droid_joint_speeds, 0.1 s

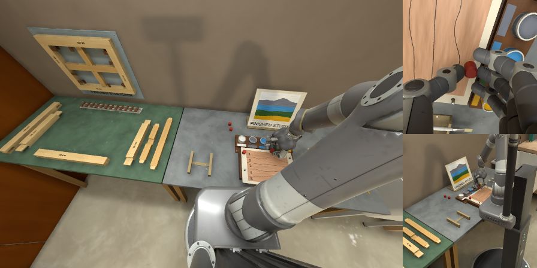R joints 64 15 28 129 -16 39 -48, 393 -246 104, 9 1 -100, 99 9 9, 17, tips 0 -20 175, 30 13 177, 0 21 178, -30 14 177. Torso joints 768. Base. Camera 13 158 777, 58 1 -81, 2 -100 0

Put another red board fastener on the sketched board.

[0.66, -0.11, -0.06, 0.14, 0.19, 0.02, -1.19, 0.99, 0.000, 0.000, 0.000, 0.000, -0.013, -0.005, 0.000, 0.000, 0.000, 0.000, -0.013, -0.005, 0.000, 0.000, 0.000, 0.00]
